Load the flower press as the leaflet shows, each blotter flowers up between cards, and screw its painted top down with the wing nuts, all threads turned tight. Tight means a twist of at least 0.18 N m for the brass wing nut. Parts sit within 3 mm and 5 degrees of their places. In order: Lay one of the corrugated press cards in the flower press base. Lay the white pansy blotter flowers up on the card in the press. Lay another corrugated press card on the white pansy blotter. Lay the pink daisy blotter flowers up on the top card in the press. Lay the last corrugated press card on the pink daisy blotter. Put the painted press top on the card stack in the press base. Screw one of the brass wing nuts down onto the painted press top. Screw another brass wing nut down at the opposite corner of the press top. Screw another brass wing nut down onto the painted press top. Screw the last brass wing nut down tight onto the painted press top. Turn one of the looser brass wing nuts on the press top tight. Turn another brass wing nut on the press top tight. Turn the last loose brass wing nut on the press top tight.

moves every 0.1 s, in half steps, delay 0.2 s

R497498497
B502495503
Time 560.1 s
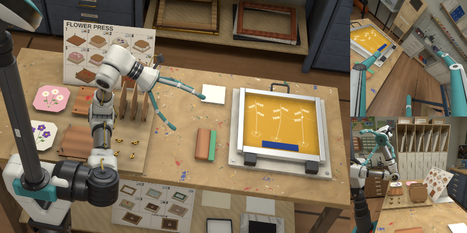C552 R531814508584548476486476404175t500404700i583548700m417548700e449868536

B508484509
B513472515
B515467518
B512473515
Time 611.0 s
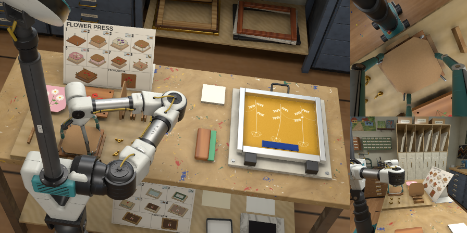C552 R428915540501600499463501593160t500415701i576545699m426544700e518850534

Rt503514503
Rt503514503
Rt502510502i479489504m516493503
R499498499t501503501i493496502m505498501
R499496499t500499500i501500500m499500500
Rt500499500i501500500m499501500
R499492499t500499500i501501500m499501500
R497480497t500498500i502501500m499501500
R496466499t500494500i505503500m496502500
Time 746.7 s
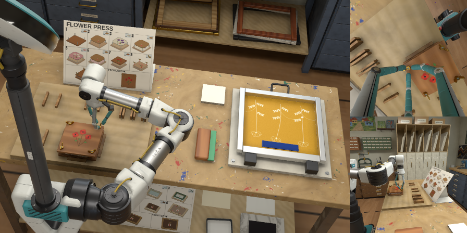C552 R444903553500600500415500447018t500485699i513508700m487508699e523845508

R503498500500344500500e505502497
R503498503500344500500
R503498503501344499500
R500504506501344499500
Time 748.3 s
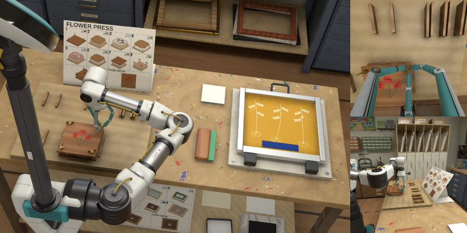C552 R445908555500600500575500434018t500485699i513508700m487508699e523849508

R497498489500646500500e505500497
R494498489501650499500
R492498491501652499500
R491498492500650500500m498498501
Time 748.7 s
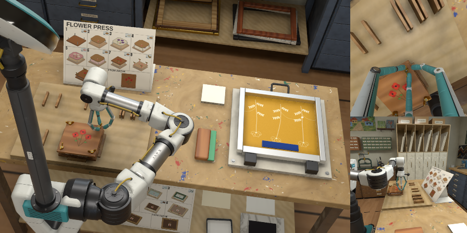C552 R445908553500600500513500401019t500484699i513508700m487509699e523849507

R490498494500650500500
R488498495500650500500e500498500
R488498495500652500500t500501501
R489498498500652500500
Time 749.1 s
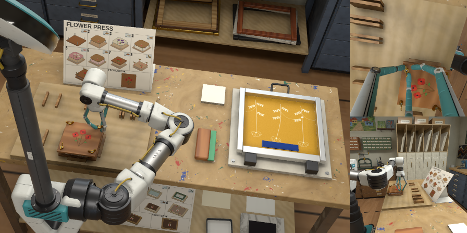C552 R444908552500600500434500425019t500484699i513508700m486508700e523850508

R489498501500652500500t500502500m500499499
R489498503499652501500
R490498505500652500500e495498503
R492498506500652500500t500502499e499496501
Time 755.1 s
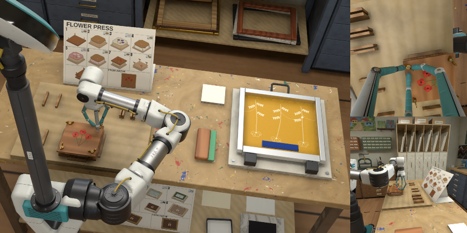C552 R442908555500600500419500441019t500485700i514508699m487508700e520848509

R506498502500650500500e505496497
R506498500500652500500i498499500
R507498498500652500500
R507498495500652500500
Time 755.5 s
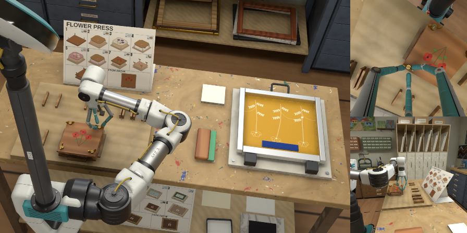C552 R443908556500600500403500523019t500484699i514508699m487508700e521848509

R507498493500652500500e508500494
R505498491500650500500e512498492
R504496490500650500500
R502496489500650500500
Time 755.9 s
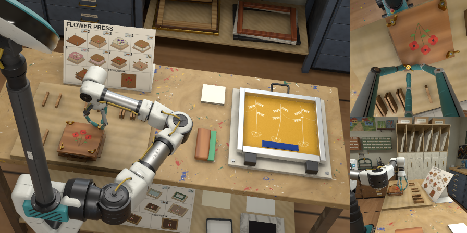C552 R444908556500600500455500589018t500484699i513508700m487508700e522849508

R501496490500652500500
R498498487500652500500
R495498488500652500500e507498495
R494498489500652500500
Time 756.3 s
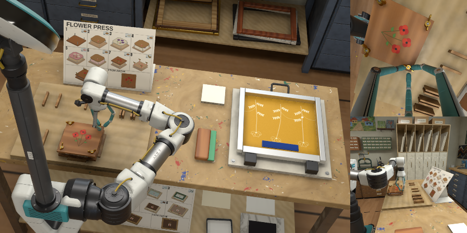C552 R445908554500600500538500593018t500484699i513508700m487508700e523849507

R492496491500652500500
R491496492500638500500
R493494496500568500500i499499500
R497490500500486500500
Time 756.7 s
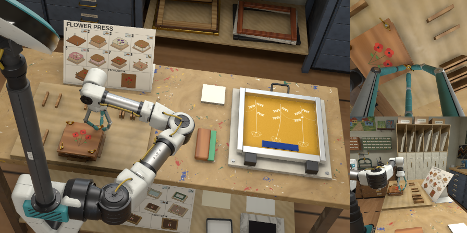C552 R445908553500600500595500532018t500484699i513508700m487508700e523848507

R500480503500414500500
R503472505500374500500i500500499e504484498
R502470507500356500500i501500500e504484498
R500476508500348500500e500488500
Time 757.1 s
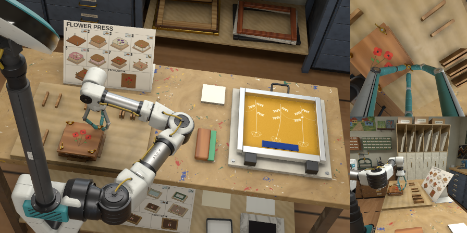C552 R445907553500600500593500538018t500484700i513507700m487508700e523849507

R495484503500346500500t500501500e500496500
R490492496500346500500
R491496489500346500500
R495498488500346500500
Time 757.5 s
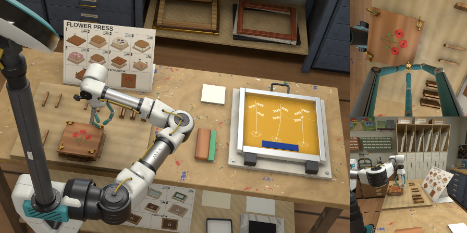C552 R445903554499600500532500595018t500484699i514507700m487508700e523846508

R500504492500346500500
R503510497500354500500e507508495
R501522499500400500500
R501530499500460500500
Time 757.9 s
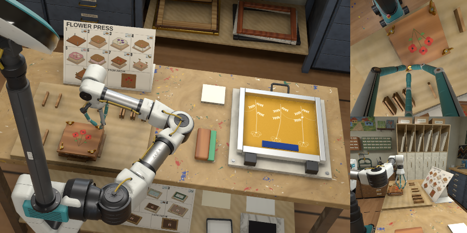C552 R444903553499600500447500585018t500485699i514507700m487508700e523847508

R496526496501534499500
R494514495501590499500
R490504494501624499500
R488498495500638500500i500501500
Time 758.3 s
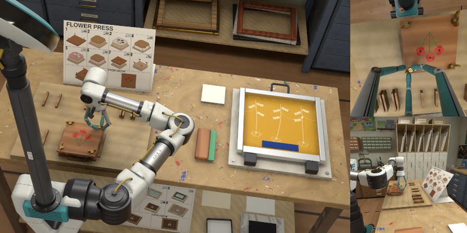C552 R445908553500600500433500574018t500485699i514507700m487508700e523849507

R489498498500642500500e499500501
R487498499500644500500i499503500e499498501
R489498501500644500500m501498499e495498503
R490498502500644500500i499504500e496500502
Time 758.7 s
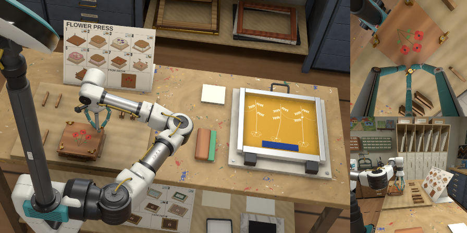C552 R443908552500600500504500600019t500485699i514506699m486509700e522850508

R490498505500644500500
R492498506500644500500m501497500
R492498506501644499500i499503500
R495498506501636499500
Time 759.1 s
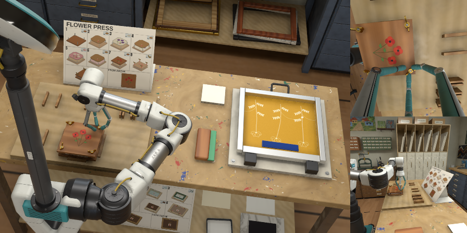C552 R442908553500600500576500565019t500485699i514508699m486509699e521850509

R496498504501598499500m502497499
R497498500500554500500
hold
hold
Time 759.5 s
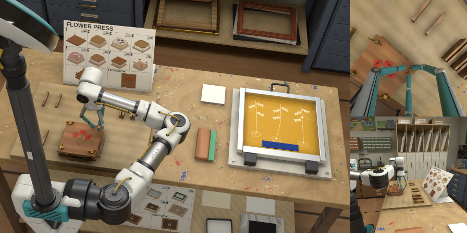C552 R441908554500600500600500500019t500485699i514509699m486508700e520851509

Ri499501500
Rm501497499
R497496497500482500500i499500500
R498494496500448500500e504492498
R498484493500410500500m501497499
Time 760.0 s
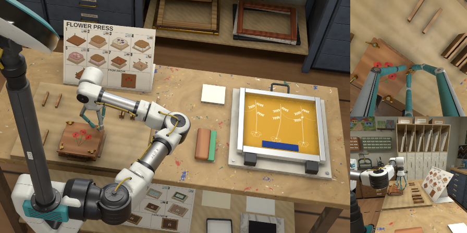C552 R441908554500600500600500497019t500485699i514509700m486508700e520851509

R501474490500378500500i500499500
R504468490501358501500m501499500
R505472491500348500500m500502501
R507480493500344500500m499502501e510492495
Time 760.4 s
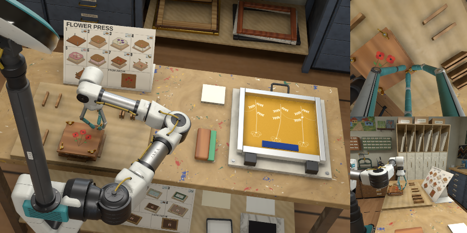C552 R441907553500600500593500538018t500485699i513509700m487506699e520849509

R504490496500344500500e505496497
R504494498500344500500e507498495
R503496500500344500500
R503498503500344500500e505488497
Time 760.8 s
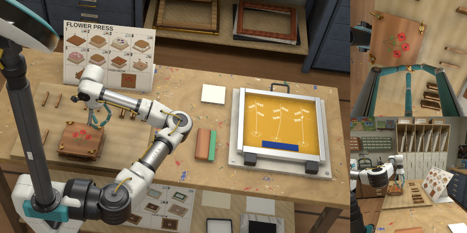C552 R443903552500600500530500595018t500485699i514508700m487507699e522848509

R501498501500344500500e510474495
R500498503500344500500
R500498500500344500500
R499498501500344500500e501500499
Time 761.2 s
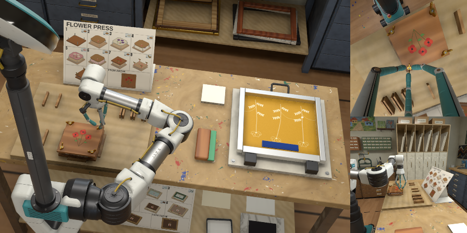C552 R444903553499600500436500577018t500485699i514508700m487507699e522845508

R499498501500344500500
R499498499500344500500
R500498497500344500500
R500498497500344500500
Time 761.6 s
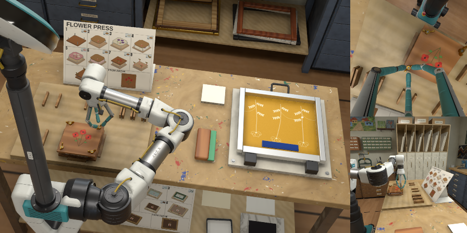C552 R444903553499600499401499510018t500485699i513508700m487507699e522845508

R501498499501344499500e504502498
R501498499503344500500
R501498499501344501500
R503498500500344500500
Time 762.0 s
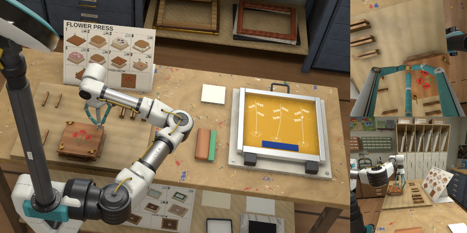C552 R444903553500600499438500422018t500485699i514508700m487507699e522846508

R503498503500344500500
R502500504500344500500e501502499
R499506507500344500500
R498516506500374500500
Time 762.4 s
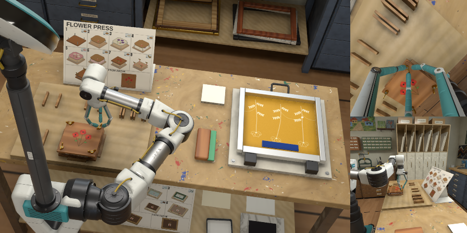C552 R445903554500600500522500402018t500485699i514508700m487507699e522847508

R497528503500426500500
R499530499500496500500
R500520494501558499500
R498508490501602499500
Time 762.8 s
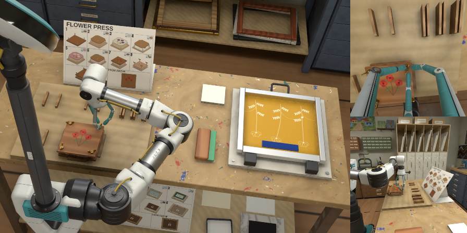C552 R445906555500600500575499434018t500485699i514508700m487507699e522848508

R497500489501622499500e507500495
R495498490500630500500e507498495
R495498490500630500500e505498497
R492498491500632500500e500500500
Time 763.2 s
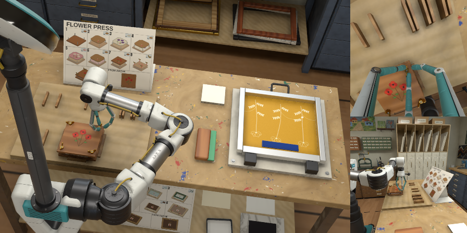C552 R445908554501600500540500408018t500484700i513508700m488509699e523850508

R491498492500632500500
R490498494500632500500m498498500
R488498495500632500500m497498500
R490498496500626500500
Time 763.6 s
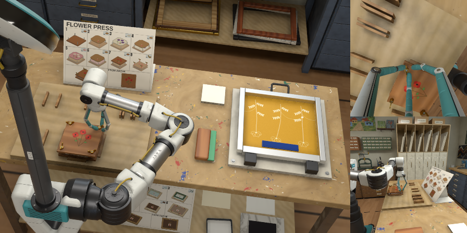C552 R445908553500600500467500406018t500484700i514508700m488509699e523850508

R490496499500616500500
R490496499500604500500m497498501e499496501
R492498500500598500500m496498501
R492498500500596500500
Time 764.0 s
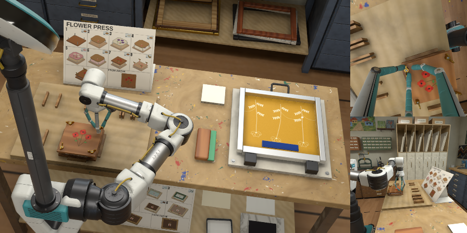C552 R443908552500600500413500451019t500484700i514508700m488508699e522851508

R493498502500596500500t500502499
R493498502500596500500
R493498502500596500500
R495498503500596500500
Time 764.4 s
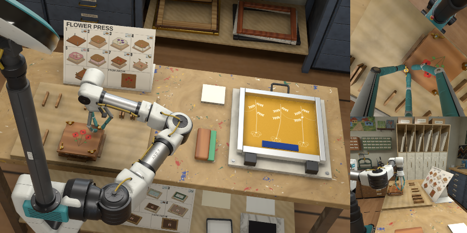C552 R442908552499600500400499505019t500483700i514508700m487508700e522850508

R495498503500596500500t500503499
R495498503500594500500e495496503
R496498504500594500500m497498500
R496496504500594500500
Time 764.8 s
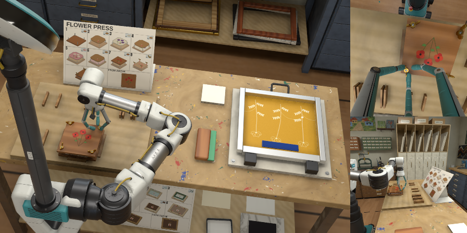C552 R442908553499600500421499562020t500483699i514508700m486508700e521851509

R496498504500596500500
R497496503500596500500t500504500
R499496504500596500500
R500496503500596500500t500504499m498497500
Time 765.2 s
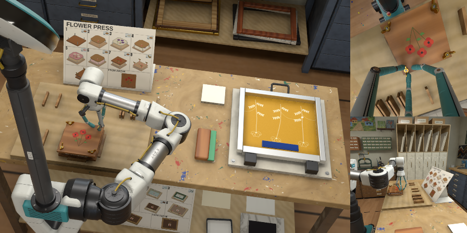C552 R442908554500600500458500591020t500483699i514508700m486508700e520850509

R500498503500596500500e504498498
R502498504500596500500m499496500
R502498504500596500500t500504499
R500498503500580500500
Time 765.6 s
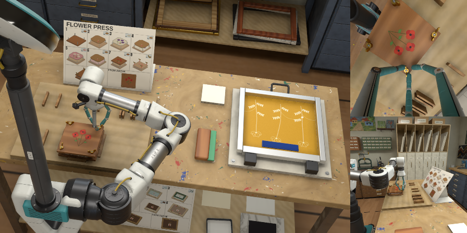C552 R442908555500600500511500599020t500484700i514508700m486510700e520851509

R500498500500550500500m498494499
Rt500505498
Rm497494499
Rm497494500
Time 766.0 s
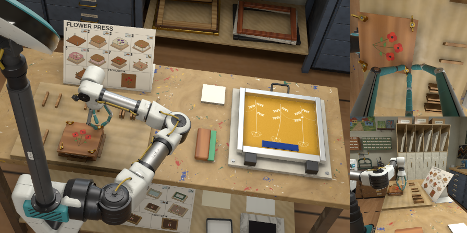C552 R443908556500600500555500583020t500483700i513508700m487510699e520851509

R496496499t500505499m497493500
hold
R497496497501512499500
R499498499501536499500
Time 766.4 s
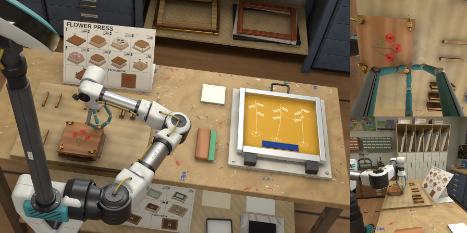C552 R443908556499600500557500582019t500484699i513508700m486509699e520851509

R501498499501562499500
R503498500500578500500m498493500
R503498500500584500500
R503498500500586500500e507498495
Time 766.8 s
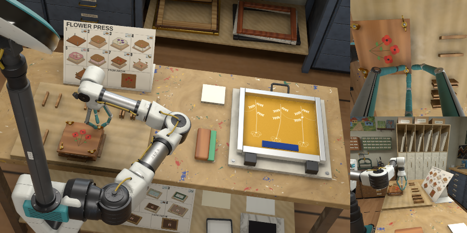C552 R443908556500600500569500573019t500484700i514508700m486509700e520851509

R503498497500586500500m497491499
R503498497500586500500
R503498497500576500500t500507498m495490499
R500498497501552499500m493489500
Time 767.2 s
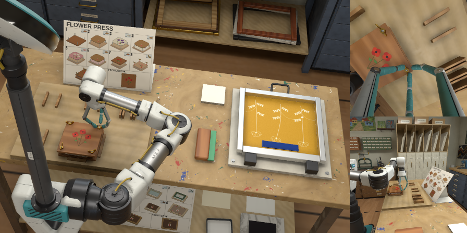C552 R444908556500600500594500533019t500483700i513508700m489510700e521851509

Rt500508498m492488500
Rm491488500
R497498500500504500500t500509497m491488500
Rm492488500
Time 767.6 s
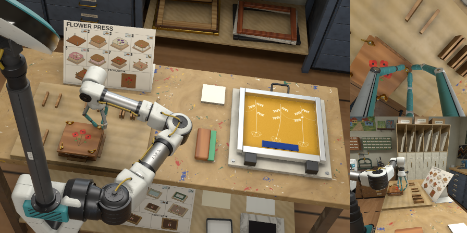C552 R444908555500600500600500500019t500482700i513508700m490510699e521851508

Rt500509497m492488500
R496498499500492500500
R494498498500460500500m492488499
R493496499500426500500
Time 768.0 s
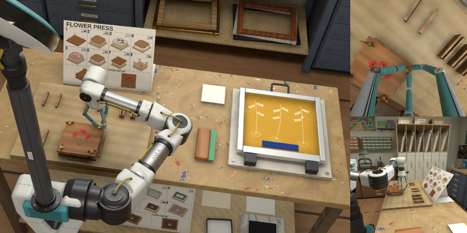C552 R444908556500600500600500499019t500484699i513508700m487509700e521851508

R490496499500400500500t500508498
R489494498500396500500e499494501
R490488496500416500500t500505499m498493499
R493482496500444500500t500503499m499493499
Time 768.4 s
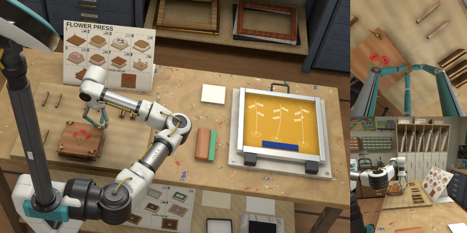C552 R444908556500600500595500532019t500487699i513508700m482505700e521851509

R496472496500464500500t500501500m500494499
R497466497500468500500t500498500m501495499
R494464498500448500500t500495501m502495499
R493466496500426500500t500494501m505504500e504458498
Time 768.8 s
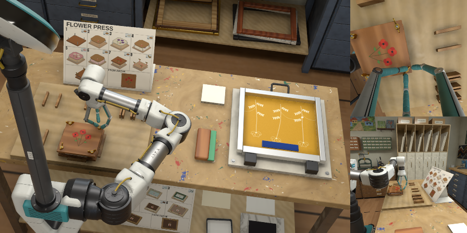C552 R443906556500600500573500568017t500491698i513508700m480500699e520849509

R495474493500416500500t500496501m505509501e505458497
R501480490500418500500m504509501e511466494
R503488484500420500500
R505496483500422500500
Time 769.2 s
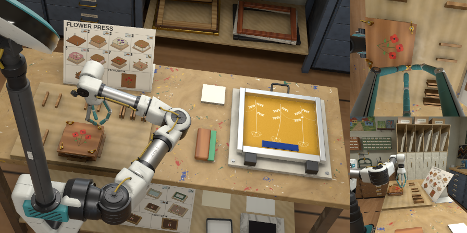C552 R442901556500600500547500588018t500485699i513508700m485503699e520844509

R505500483500422500500
R503504484500428500500
R501504490500450500500
R500502494
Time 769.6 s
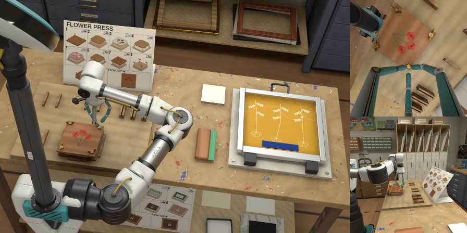C552 R443900553500600500503500600018t500484699i513508700m487507700e522843508

hold
hold
hold
R496510499500522500500
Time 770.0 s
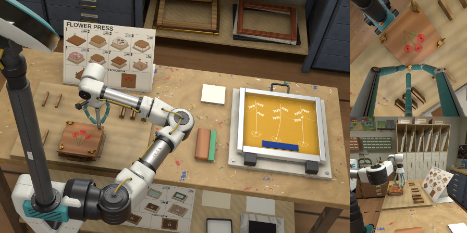C552 R444901552499600500482500598018t500484699i513508700m487507700e523844508

R494522498500540500500
R494532498500538500500
R496532499500524500500
R497526497
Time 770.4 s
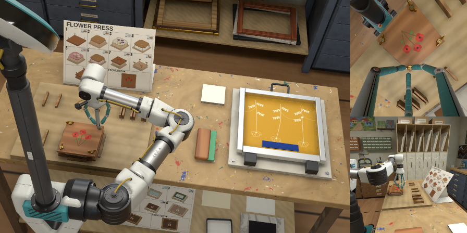C552 R443902552499600500491500600018t500484699i513508700m487507700e523845508

R497520497501510499500
R496512499501540499500
R493504499501576499500e500498500
R492500500500592500500
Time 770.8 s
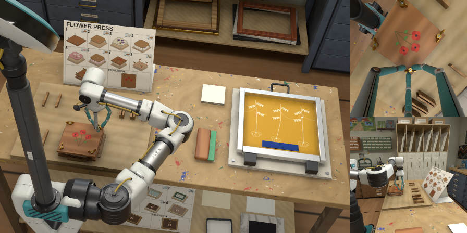C552 R443907552499600500502500600018t500484699i513508700m487507700e523847508

R492498500500590500500
R492498500500582500500
R493498502500578500500
R493498502500576500500m501498499
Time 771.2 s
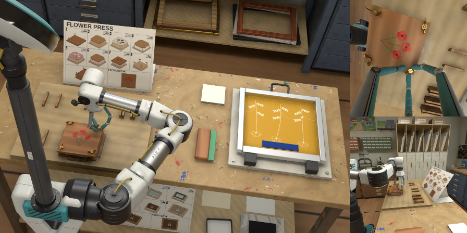C552 R442908552500600500544500590019t500484699i514508700m486508700e522847508

R494498500500576500500m502496499
R496498502500576500500i498505500
R496498502500572500500i498507500m502492498e500496500
R496498502500552500500i498509501m502490498
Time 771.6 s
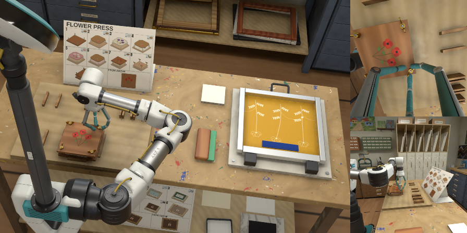C552 R442908553500600500579500562021t500484699i515503699m485514700e521847509

Ri499510501m503488498
Ri499512502m503486498
Ri499513502m504485498
Ri499514501m504484497
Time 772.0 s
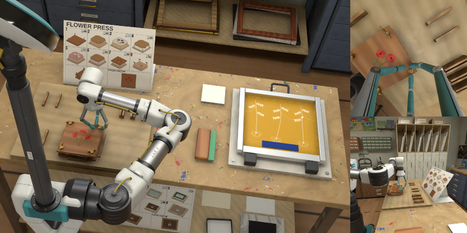C552 R441908553500600500594500534022t500484699i514500698m486517700e521847509

R497498497501502499500i499515502m504483497
Ri499516501m504481496
Ri498517501m504480496
Ri497518501m504479496
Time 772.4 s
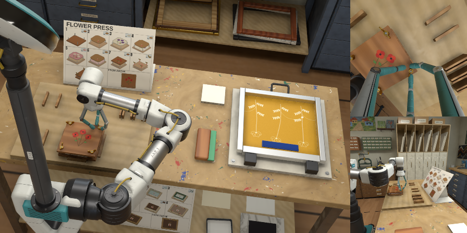C552 R441908553500600500594500533022t500484699i515501699m486516700e521847509

R499498499500504500500i497519501m504478495
R499498499500518500500i497520501m505477495
R499498499500536500500i497520501m505476494
R497498500500552500500i496521501m506476494
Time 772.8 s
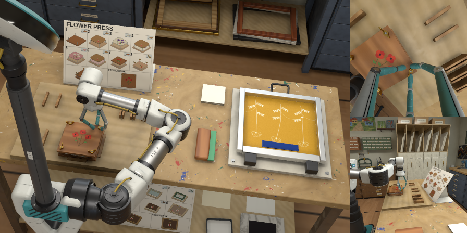C552 R441908554501600500594499533021t500484699i515503699m485514700e521846509

R497498500500556500500i496522501m506474494
R497498500500544500500i496523501m506473494
R497498497i496525501m506471493
Rm506470493
